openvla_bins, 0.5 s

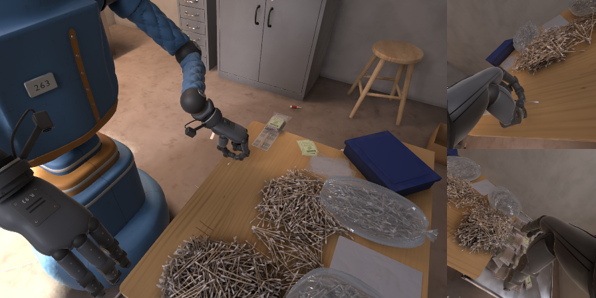R -200 148 415, 0 72 70, 87 35 -36, 96, tips 17 -13 122, 29 106 123, 6 107 125, -18 107 121. L 39 27 856, 10 76 64, -99 -1 17, 0, tips 17 -40 107, 24 -50 109, 6 -44 69, -13 -40 61. Camera 656, 0 -72 -70

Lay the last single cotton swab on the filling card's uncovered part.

128 128 128 128 128 128 255 128 128 128 128 128 128 128 128 128 128 128 128 178 82 182 123 123 116 1 128 128 128 128 128 128 128 128 128 128 128 128
